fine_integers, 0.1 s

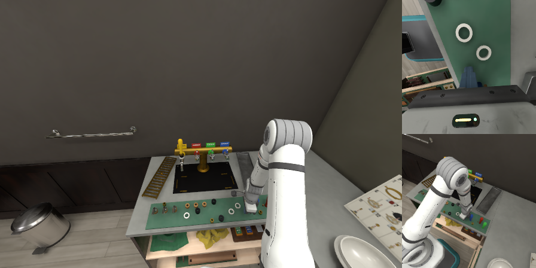R 460 -38 23, 0 0 -100, 100 5 0, 0. Base. Camera 13 162 806, 84 11 -53, 13 -99 0
46018,-3807,2316,-21676,-22703,-28,0,0,0,0

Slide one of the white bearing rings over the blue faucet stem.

46287,-3469,4194,-22928,-21438,-29,136,9,0,0
